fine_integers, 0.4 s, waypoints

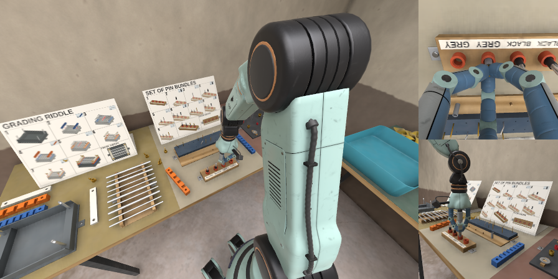R 339 -167 65, 2 3 -100, 65 76 3, 0, tips 0 -6 146, 8 4 146, -6 3 147. Base. Camera 38 160 638, 56 -44 -71, -62 -79 0
33864,-16747,6467,10811,29458,560,0,0,-640,14594,761,392,14623,-620,339,14679,0,0,0

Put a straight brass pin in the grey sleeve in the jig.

34498,-16503,7831,10748,29479,561,939,0,-1259,14623,1286,686,14667,-1185,665,14717,1,0,0
